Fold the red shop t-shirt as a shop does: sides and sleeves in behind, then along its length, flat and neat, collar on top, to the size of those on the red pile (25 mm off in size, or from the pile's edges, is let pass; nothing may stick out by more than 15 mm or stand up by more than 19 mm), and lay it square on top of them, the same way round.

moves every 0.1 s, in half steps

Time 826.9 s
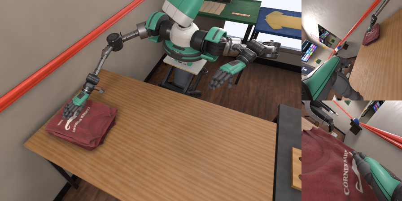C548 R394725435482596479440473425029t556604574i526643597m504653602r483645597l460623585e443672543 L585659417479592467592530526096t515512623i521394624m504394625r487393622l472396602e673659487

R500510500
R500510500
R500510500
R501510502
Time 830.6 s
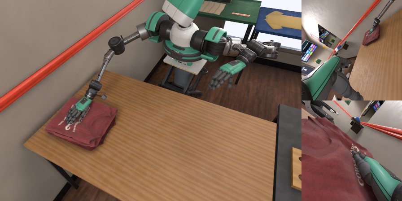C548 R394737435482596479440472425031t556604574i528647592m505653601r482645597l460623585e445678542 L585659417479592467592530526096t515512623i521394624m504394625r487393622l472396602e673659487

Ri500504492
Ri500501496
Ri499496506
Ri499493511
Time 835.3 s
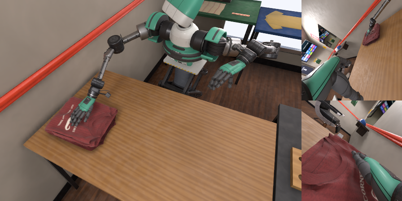C548 R406728427487598482444478420029t556604574i527644597m505653602r482645597l460623585e445672537 L585659417479592467592530526096t515512623i521394624m504394625r487393622l472396602e673659487

R500510500
R500510500
R500510500
R500510500
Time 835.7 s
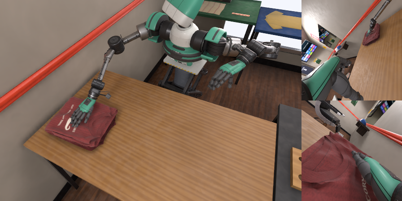C548 R406731427487598482444478420029t556604574i527644597m505653602r482645597l460623585e445673537 L585659417479592467592530526096t515512623i521394624m504394625r487393622l472396602e673659487

R502510499
R502510499
R500510500
R500510500
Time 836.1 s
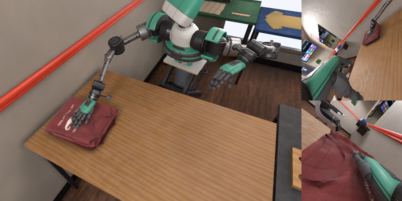C548 R406733427487598482444478420029t556604574i527644597m505653602r482645597l460623585e446675536 L585659417479592467592530526096t515512623i521394624m504394625r487393622l472396602e673659487

R500512500
R500512500
R500512500
R500512500
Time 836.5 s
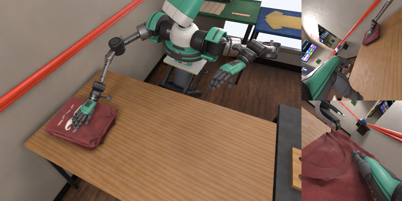C548 R406735427487597482444477420030t556604574i527644597m505654601r482645597l460623585e446676536 L585659417479592467592530526096t515512623i521394624m504394625r487393622l472396602e673659487

R500514500i500499500r500500501
R500514500
R500512500
R500514500i500499501
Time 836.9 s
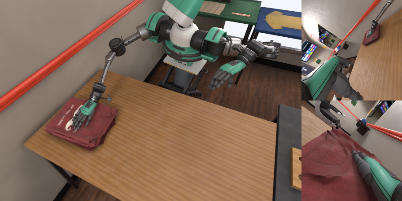C548 R406737427486597481444477420030t556604574i527644595m505654601r482646597l460623585e447677535 L585659417479592467592530526096t515512623i521394624m504394625r487393622l472396602e673659487

R500516500m499499502r500498502
R500516500
Ri500498503
Rm500498503
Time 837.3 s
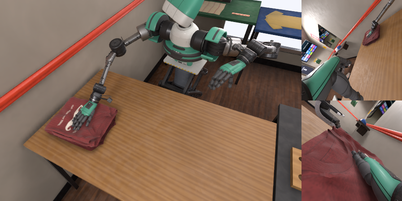C548 R406738427486597480444476420031t556604574i527644595m504655601r482646596l460623585e447677535 L585659417479592467592530526096t515512623i521394624m504394625r487393622l472396602e673659487

Rm500497503
Rm500498503r501497503
hold
Ri501497503m500497503
Rm500498502
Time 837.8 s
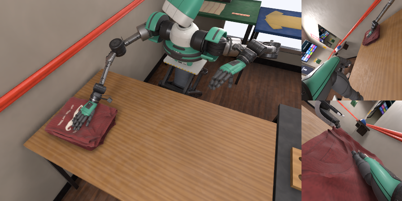C548 R406738427486597480444475421030t556604574i527643597m504654602r482645597l460623585e447678535 L585659417479592467592530526096t515512623i521394624m504394625r487393622l472396602e673659487

Rm500497502l500499501
hold
R501500502m500497503r500498503
R501484502
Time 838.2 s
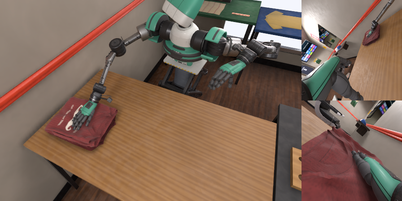C548 R406737427486597480444476420029t556604574i527643597m504653602r482645598l460623585e447677535 L585659417479592467592530526096t515512623i521394624m504394625r487393622l472396602e673659487

R501470502
R501460502i500499502
R500458500i500500501m500499501e492474503
R500464500i500501499m500501499r500500499l500501500
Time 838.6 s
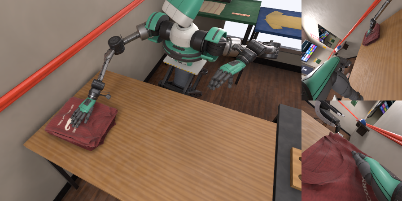C548 R406729427487597482444477420028t556604574i527642599m504651604r483643600l460622586e445674536 L585659417479592467592530526096t515512623i521394624m504394625r487393622l472396602e673659487

R509476496501498497500i500501498m500502498r500501498
R521486488501496497500m500502498r500502498
R533492481500494500500
R542494477500492500500l500500499
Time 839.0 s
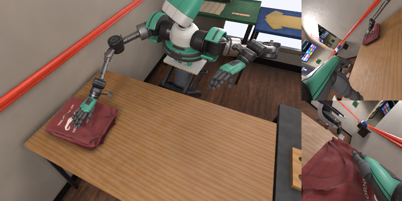C548 R411727424488598482447478418029t556604574i527643597m504653602r482645598l460623585e445672536 L585659417479592467592530526096t515512623i521394624m504394625r487393622l472396602e673659487

R544496476502492499500
R541496478502494499500l500500499
R529498486500496500500
R513500494l500500501
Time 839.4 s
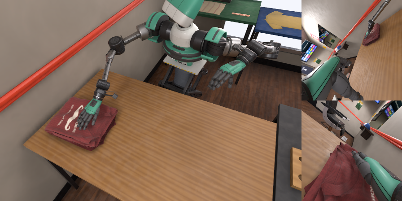C548 R418726420489598482450479416029t556604574i527643597m504653602r482645598l460623585e447672533 L585659417479592467592530526096t515512623i521394624m504394625r487393622l472396602e673659487

hold
hold
hold
R500502500
R500506500
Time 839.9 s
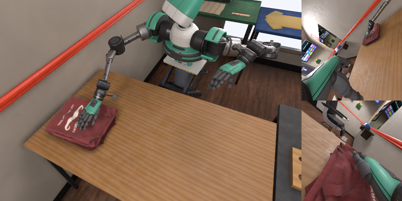C548 R418727420489598482450479416029t556604574i527643597m504653602r482645598l460623586e447673533 L585659417479592467592530526096t515512623i521394624m504394625r487393622l472396602e673659487

R500508500
R500510500
R500510500
R500512500
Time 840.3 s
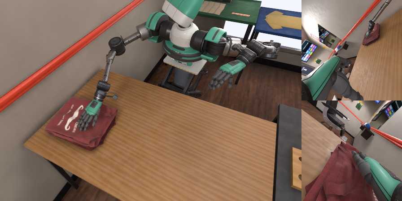C548 R418729420489598482450479416029t556604574i527643597m504653602r482645598l460623586e447673533 L585659417479592467592530526096t515512623i521394624m504394625r487393622l472396602e673659487

R500512500
R500510500
R500510500
R500510500
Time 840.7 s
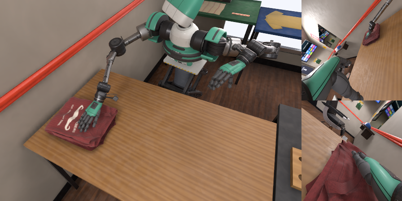C548 R418731420489598482450479416029t556604574i527643597m504653602r482645598l460623586e448675532 L585659417479592467592530526096t515512623i521394624m504394625r487393622l472396602e673659487

R500510500
R498510501
R498510501
R500510500
